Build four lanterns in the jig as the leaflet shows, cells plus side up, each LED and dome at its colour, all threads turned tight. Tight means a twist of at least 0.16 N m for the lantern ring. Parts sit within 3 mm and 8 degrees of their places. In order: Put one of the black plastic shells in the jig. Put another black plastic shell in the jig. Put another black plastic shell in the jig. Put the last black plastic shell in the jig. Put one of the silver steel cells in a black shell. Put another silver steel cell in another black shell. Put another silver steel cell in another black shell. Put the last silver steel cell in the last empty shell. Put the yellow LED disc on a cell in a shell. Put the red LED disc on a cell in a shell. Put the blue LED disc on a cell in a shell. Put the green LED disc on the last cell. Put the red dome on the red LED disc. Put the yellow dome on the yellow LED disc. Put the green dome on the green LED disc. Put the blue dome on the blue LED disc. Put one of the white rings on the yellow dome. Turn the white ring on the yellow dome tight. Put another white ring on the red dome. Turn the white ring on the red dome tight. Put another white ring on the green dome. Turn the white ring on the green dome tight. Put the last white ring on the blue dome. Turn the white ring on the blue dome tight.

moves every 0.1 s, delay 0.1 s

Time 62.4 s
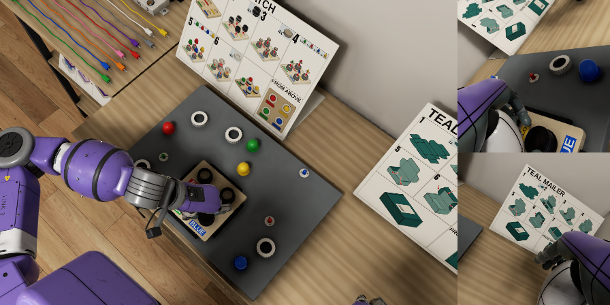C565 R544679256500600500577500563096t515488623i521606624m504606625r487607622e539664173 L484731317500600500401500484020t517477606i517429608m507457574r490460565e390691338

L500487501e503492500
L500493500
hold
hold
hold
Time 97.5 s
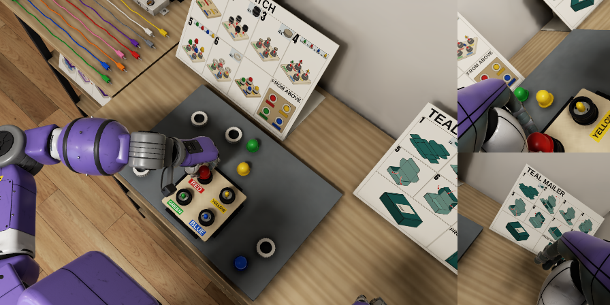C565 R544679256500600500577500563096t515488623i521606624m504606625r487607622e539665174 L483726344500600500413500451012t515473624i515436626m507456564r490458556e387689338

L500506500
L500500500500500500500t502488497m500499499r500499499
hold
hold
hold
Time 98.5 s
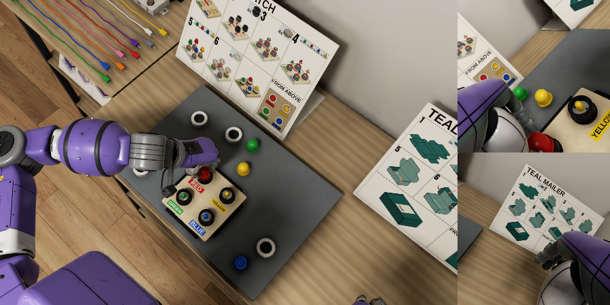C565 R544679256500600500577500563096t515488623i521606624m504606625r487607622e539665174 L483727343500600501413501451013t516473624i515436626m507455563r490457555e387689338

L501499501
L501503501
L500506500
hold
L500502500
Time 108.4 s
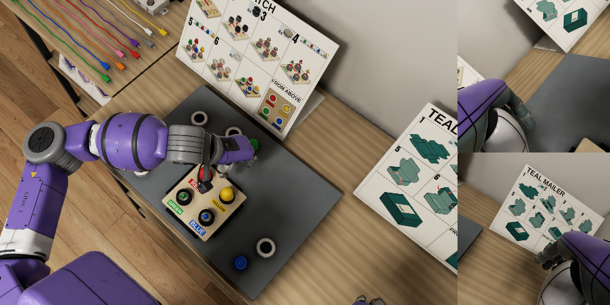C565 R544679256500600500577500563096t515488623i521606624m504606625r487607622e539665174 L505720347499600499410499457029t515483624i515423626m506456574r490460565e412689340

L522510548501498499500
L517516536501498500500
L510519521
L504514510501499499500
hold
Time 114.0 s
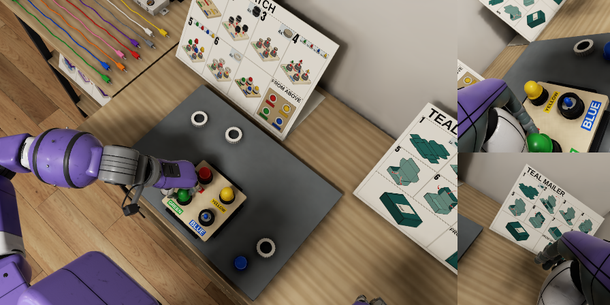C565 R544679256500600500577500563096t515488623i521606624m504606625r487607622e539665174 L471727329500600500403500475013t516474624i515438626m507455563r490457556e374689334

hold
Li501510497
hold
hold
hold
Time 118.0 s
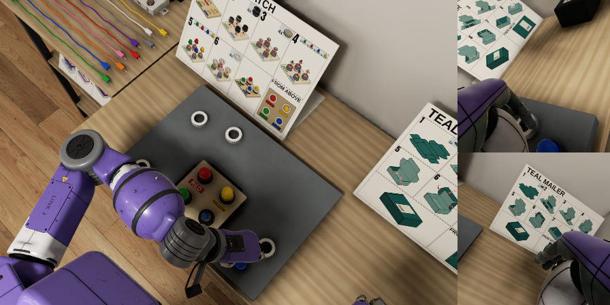C565 R544679256500600500577500563096t515488623i521606624m504606625r487607622e539665174 L505728290500600500401500483028t515483624i515424625m506457574r490460566e425693337

L499515500i500504500
L500514500t500496500i500504500
L500511500t500496500i500504500
L500506500t500496500i500504500
Lt499496500i499504500
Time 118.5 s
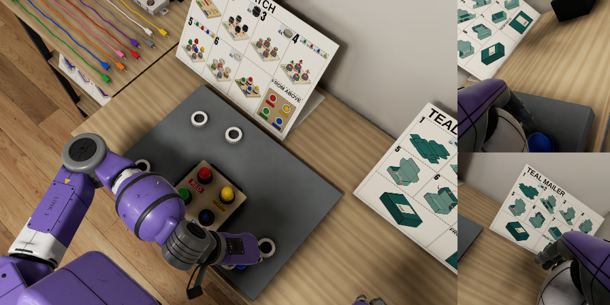C565 R544679256500600500577500563096t515488623i521606624m504606625r487607622e539665174 L505734290500600500401500483018t516476624i516430625m506457574r490460566e424697337

Lt499496500i499504500
Lt500496500i500504500
Lt500495500i500505500
Lt500499500i500501500
Lt501495499i501505499m500500499r500500499
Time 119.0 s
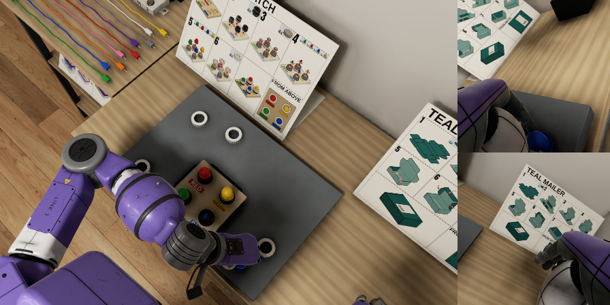C565 R544679256500600500577500563096t515488623i521606624m504606625r487607622e539665174 L505734290500600500401500483013t515473625i515433626m506457574r490460566e424697337

L500499501t501490497i502510497m500500497r500500497
L498491503t501489497i502511497
L495482507i501511497m500500497r500500497
L487478517t501488497i501512497m500500497r500500497
L479478527m500500497
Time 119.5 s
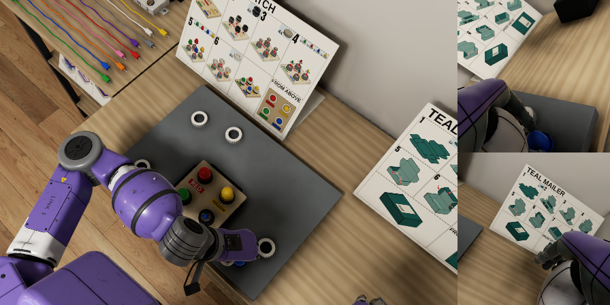C565 R544679255500600500577500563096t515488623i521606624m504606625r487607622e539665174 L502728294500600500401500483011t515471624i515435625m506457570r490460562e421694338

L474483534m500500497r500500497
L472487536500501501500e453488505
L472491537m500500497r500499497e453492502
L474495534e456495499
L479501527m500500497r500499498
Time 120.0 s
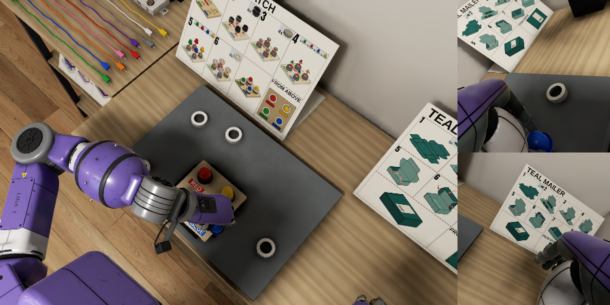C565 R544679256500600500577500563096t515488623i521606624m504606625r487607622e539665174 L488722312500600500401500484011t515471624i515435625m506457566r490459558e397689340

L486505518
L494505508
Lm500499499r500499499
L500500500
hold
L500500500
L500501500
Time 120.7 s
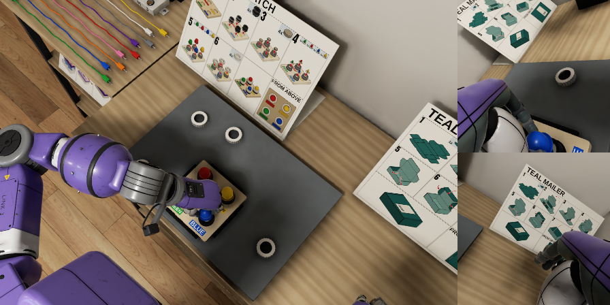C565 R544679256500600500577500563096t515488623i521606624m504606625r487607622e539665174 L485723317500600500401500484011t515471624i515435625m506456563r490457556e391690339

L500503500
L500505500
L500506500
L500506500
L500506500
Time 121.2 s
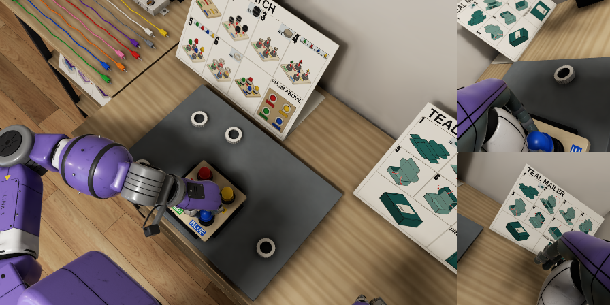C565 R544679256500600500577500563096t515488623i521606624m504606625r487607622e539665174 L485726317500600500401500484011t515471624i515435625m506456563r490457556e391690339

L500506500
L500505500
L499505500
L500502500
hold
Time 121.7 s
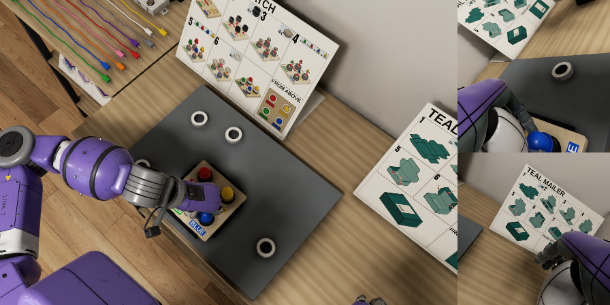C565 R544679256500600500577500563096t515488623i521606624m504606625r487607622e539665174 L485728317500600500401500484012t516471624i515435625m506456563r490457556e391691339

hold
Lt500494499i501506499
L500499500t500499500i500501500
Lt500501500i500499500
Lt500501500i500499500
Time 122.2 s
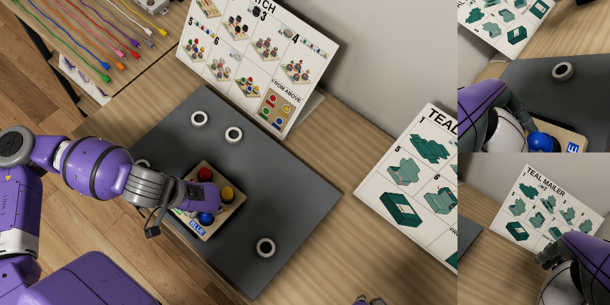C565 R544679256500600500577500563096t515488623i521606624m504606625r487607622e539665174 L485728317500600500401500484014t515473625i515433626m506456563r490457556e391691339

Lt500502500i500498500
Lt500503500i500497500
L500499500t500508500i500492500m500501504r500501504
L500496500t500513500i500488500m500501507r500501505
L500485501500499500500t500514500i500487500m500501507r500501505
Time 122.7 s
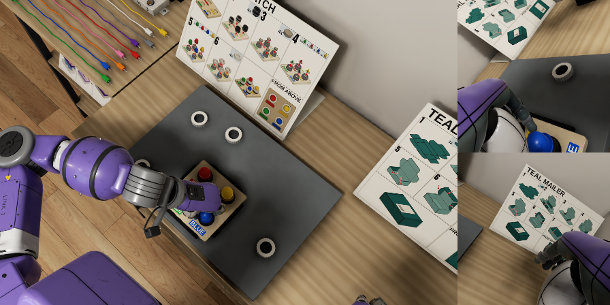C565 R544679256500600500577500563096t515488623i521606624m504606625r487607622e539665174 L485727317500600500401500484026t515481625i515425626m506457567r490458559e391691339

L501476505500497500500m500500506r500501505
L507477522500493500500r500501505
L513486541500488500500m500499503
L515494552500486500500
L516498555500485500500m500500501
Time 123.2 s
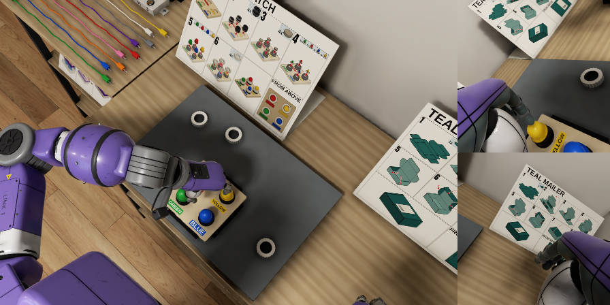C565 R544679256500600500577500563096t515488623i521606624m504606625r487607622e539665174 L489718331500600500405499469040t515491625i515416626m506456574r490460566e394689339

L516502554501485500500e514498502
L516505554501485500500
L515507554501485499500
L516510554501485499500
L515517551501485500500
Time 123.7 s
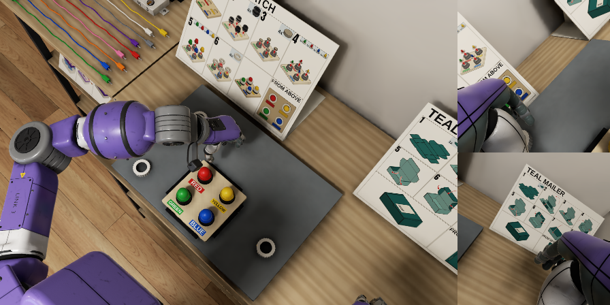C565 R544679256500600500577500563096t515488623i521606624m504606625r487607622e539665174 L497721359500600499416499445040t515491625i515416626m506457574r490459566e404689340

L513522546501486500500
L509526532501487500500
L505526519501488500500
L502517507
L501507502501497499500
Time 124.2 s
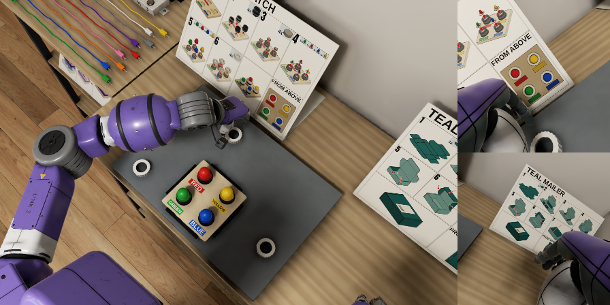C565 R544679256500600500577500563096t515488623i521606624m504606625r487607622e539665174 L501732374499600499429499429040t515491625i515416626m506457574r490459566e411693340

hold
L500500500501500500500
Le500495500
hold
hold
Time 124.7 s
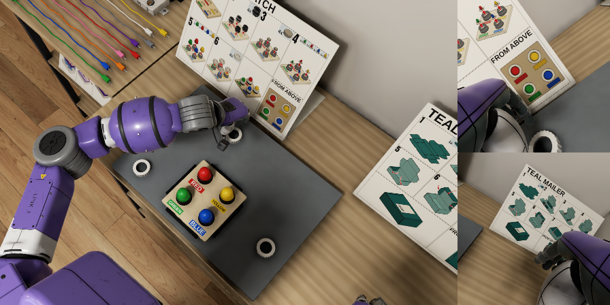C565 R544679256500600500577500563096t515488623i521606624m504606625r487607622e539665174 L501732374500600500430500429040t515491625i515416626m506457574r490459566e411692340

L500504500t500498500i500501500
L501506500t500496500i500504500
L500508500
L500509500t500497500i500504500
L500507500t500497500i500505500
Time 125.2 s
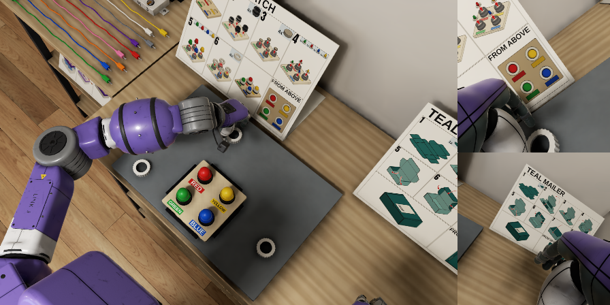C565 R544679256500600500577500563096t515488623i521606624m504606625r487607622e539665174 L501735374500600500430500429034t515487625i515420626m506457574r490459566e411694339

L500504500t500497500i500505500
Lt500496500i500506500
Lt500496500i500506500
L500500500t500496500i500507500
Lt500499499i500503499
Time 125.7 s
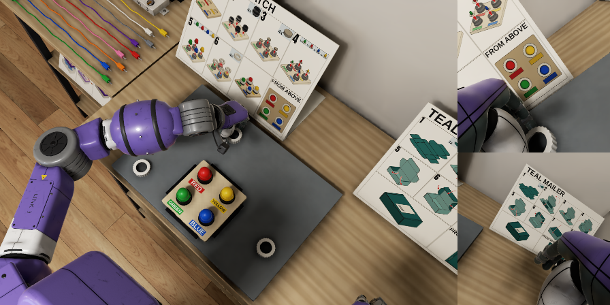C565 R544679256500600500577500563096t515488623i521606624m504606625r487607622e539665174 L501736374500600500430500429026t515483625i515428626m506457574r490459566e411694339

Lt500494499i501506499m500500499
Lt500489498i501510497m500500497r500500497
L500498500500498500500t500487498i501512497
L500489498500488500500t501488498m500500497r500500497
L500479493500475500500t501487498m500500497r500500497
L499472480500465500500m500500497
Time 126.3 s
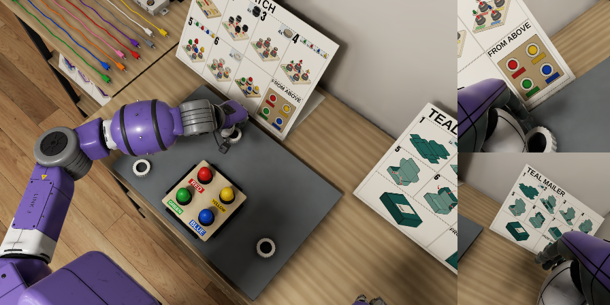C565 R544679256500600500577500563096t515488623i521606624m504606625r487607622e539665174 L501733373500600500439500421025t515482624i515429625m506457570r490459562e413693339

L497472468500460500500t501488498m500500497r500500497
L496475459500457500500e531487495
L496481455500458501500m500500497r500499497e536484492
L496486453500458502500e538477489
L496490452499460501500m500500497r500499498e534458487
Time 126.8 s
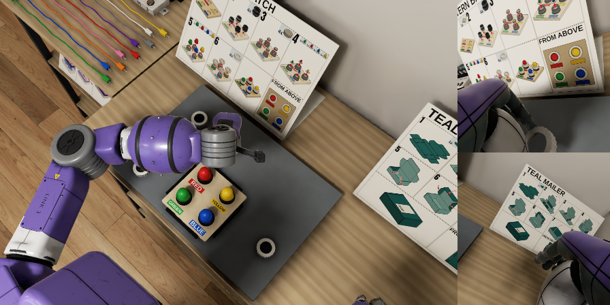C565 R544679256500600500577500563096t515488623i521606624m504606625r487607622e539665174 L500721355501600500505500400025t515482624i515429625m507456566r490459558e428685336

Re500501501 L495494453499459501500e533443481
L494495455500457502500e532444475
L495498463500458502500m500499499r500499499e531460474
L496505473499462501500e526476478
L498505485499474501500e517489486
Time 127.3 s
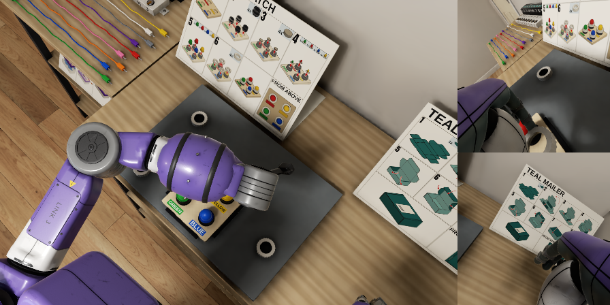C565 R544679255500600500577500563096t515488623i521606624m504606625r487607622e539665174 L497719333500600501571500429025t515482624i515429625m507456563r490458556e443663325

L499503494e508497494
hold
hold
hold
L499501500
L499502501e499496499
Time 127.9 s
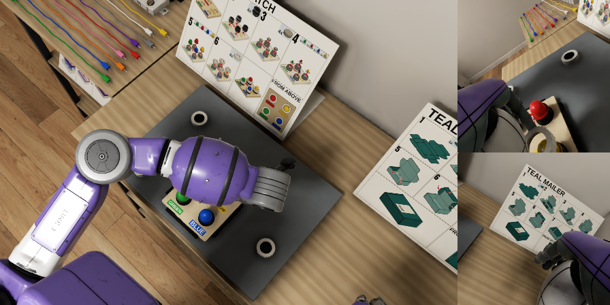C565 R544679256500600500577500563096t515488623i521606624m504606625r487607622e539665174 L497720330500600500581500441025t515482624i515429625m506456563r490457556e445662324

L499504501e500495498
L500505500e501497498
L500506499e501499499
L500506500e501499499
L500506500e501499499
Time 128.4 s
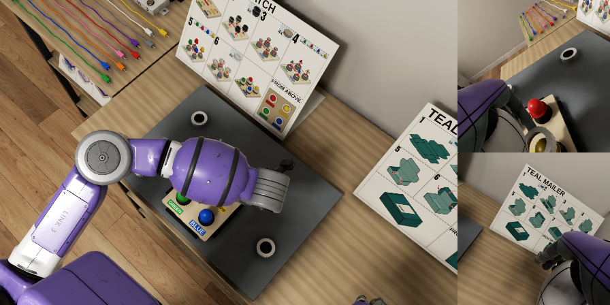C565 R544679256500600500577500563096t515488623i521606624m504606625r487607622e539665174 L497723330500600500581500441025t515482624i515429625m506456563r490457556e446661323

L500506500e500499499
L500505500e502498498
L500506500e501498498
L500506500e501499499
L500506500e500501500
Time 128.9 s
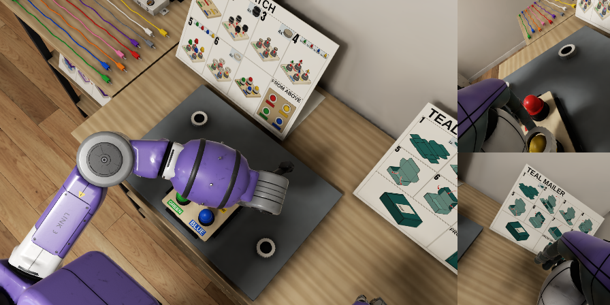C565 R544679256500600500577500563096t515488623i521606624m504606625r487607622e539665174 L497726330500600500581500441025t515482624i515429625m506456563r490457556e446660322

L500506500e501502500
L500506500
L500503500
hold
Lt500488498i502512498m500499500
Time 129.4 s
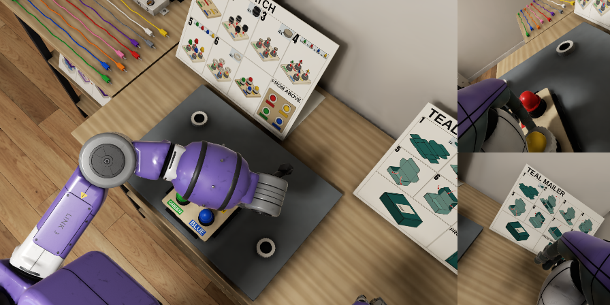C565 R544679256500600500577500563096t515488623i521606624m504606625r487607622e539665174 L497729330500600500581500441025t515482624i515429625m506456563r490457556e447661323

L500500500
hold
L500500500500509500500
L501500500500521500500
L501500500500536499500
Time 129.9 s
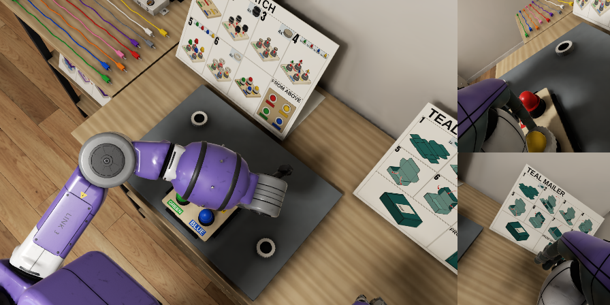C565 R544679256500600500577500563096t515488623i521606624m504606625r487607622e539665174 L497729331499600500575500434026t515482624i515429625m506455563r490457556e445660323

L501500501500547499500e473488511
L501500500500553500500
L501500500500556500500e458502520
L501501500499556500500
L501501499499556500500e449520522
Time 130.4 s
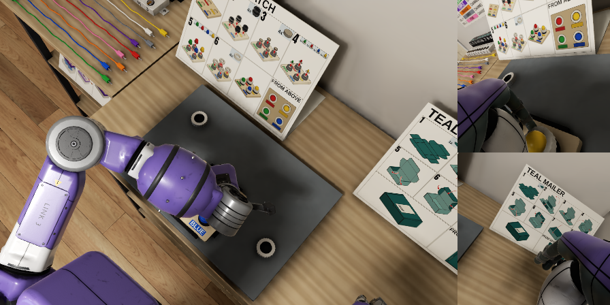C565 R544679255500600500577500563096t515488623i521606624m504606625r487607622e539665174 L497729331500600500497500400025t515482624i515428625m506455563r490457556e426659332

L500500499500555499500
L500501499500555499500
L500500499500554500500e455514508
L500501499499553500500
L500501500499549500500
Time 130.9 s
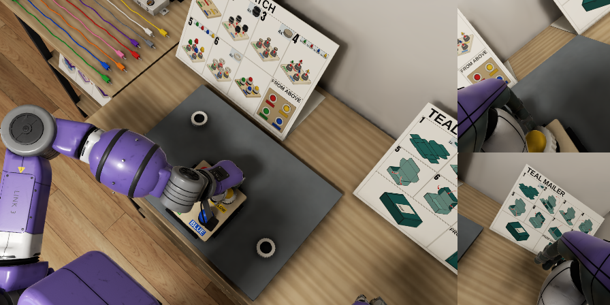C565 R544679256500600500577500563096t515488623i521606624m504606625r487607622e539665174 L497729330499600501415500448025t515482624i515428626m506455563r490457556e403668338

L500501500499544500500e487507501
L500501500499541500500
L500500500499541500500e503509502
L500500500499541500500
L500501500500543500500
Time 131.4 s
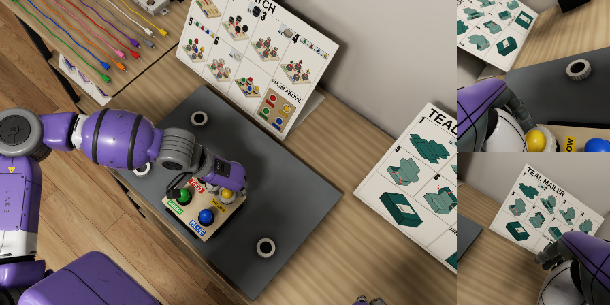C565 R544679256500600500577500563096t515488623i521606624m504606625r487607622e539665174 L497729330500600500403500523025t515482624i515428626m506455563r490457556e402673339

L500501499500549500500e528516502
L499501499500553500500
L499500499500555500500e548509496
L499500499500556500500
L500501500500556500500e556503486
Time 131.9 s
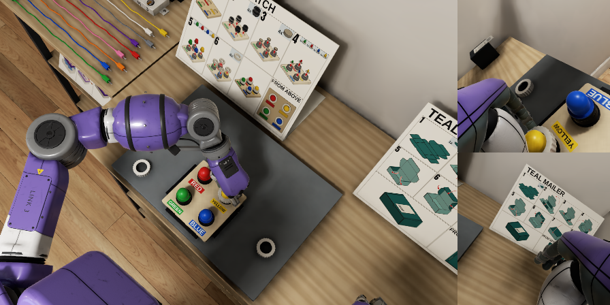C565 R544679256500600500577500563096t515488623i521606624m504606625r487607622e539665174 L497729330500600500459500591025t515482624i515428626m506455563r490457556e422679338

L500501500500555500500
L499500500501556500500e552499479
L499500500502549501500
L500500500502529501500
L500500500501511501500
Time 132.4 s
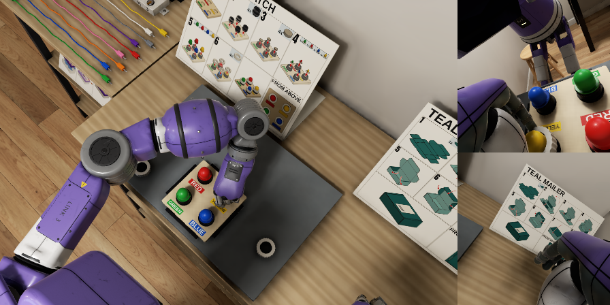C565 R544679256500600500577500563096t515488623i521606624m504606625r487607622e539665174 L497729329501600499548501588026t515482624i515429626m506455563r490457556e444680329

hold
hold
hold
L500500500501496500500t500492499i501508498
L500500500501490500500t500498500i500502500
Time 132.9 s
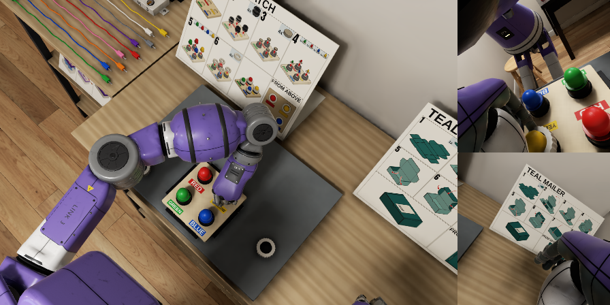C565 R544679256500600500577500563096t515488623i521606624m504606625r487607622e539665174 L497729330500600499551501586026t516482624i515429626m506455563r490457556e444680329

L500500501500480500500t500501500i500499500e486499508
L500500501500470500500t500501500i500499500
L501500500500458500500t500502500i500498500
L501500500500449499500t500502500i500498500e451498519
L500500501500445499500t500504500i500494500m500501503r500501502
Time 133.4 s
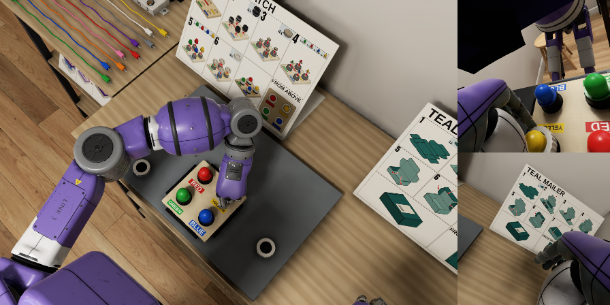C565 R544679256500600500577500563096t515488623i521606624m504606625r487607622e539665174 L497729330500600500502500600029t515485624i515426626m506455563r490457556e430680336

L500499501500443499500t500502500m500501506r500501505e443492513
L501499500499442499500t500499500m500500506r500501505
L501499500499444499500t500499500m500500506r500501506
L500500500500448499500m500501505r500501505e463485500
L500499500500454498500m500501504r500501504e473476496
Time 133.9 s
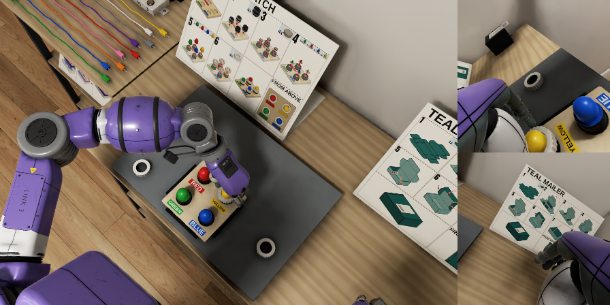C565 R544679256500600500577500563096t515488623i521606624m504606625r487607622e539664173 L497729330499600500417499555033t515486624i515421626m506456571r490459563e405675339

L501499500500456498500
L500500500500459499500e490484496
L500499500500461500500e498496499
L500501500500458500500e503511503
L500501501500453500500e513512503
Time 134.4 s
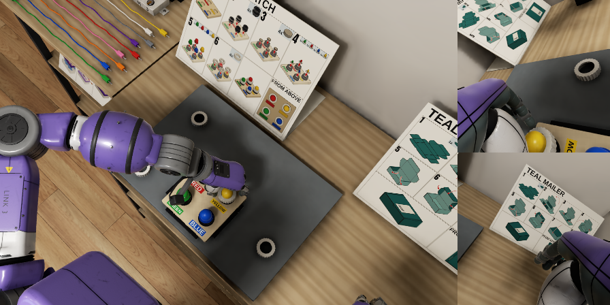C565 R544679256500600500577500563096t515488623i521606624m504606625r487607622e539665174 L497729330499600501401499484033t515486624i515421626m506456574r490460565e401669338

L501499502500448499500
L501499501500446499500
L500499500501444500500
L499500501501444501500e551489490
L500500500500443501500e553486485
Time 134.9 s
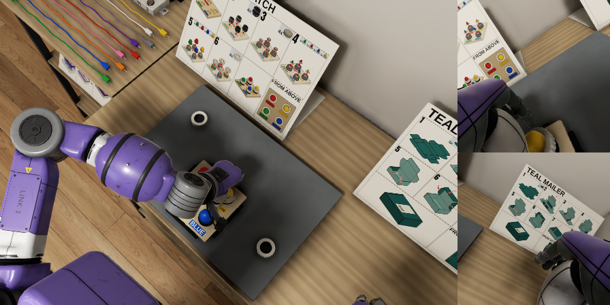C565 R544679256500600500577500563096t515488623i521606624m504606625r487607622e539665174 L497729330501600500455500411033t515486624i515421626m506456574r490460565e419668336

L499500500500443501500
L499501499500444502500e547491480
L499501499500443502500e545485475
L499499499501451501500e536484476
L500498499501473501500
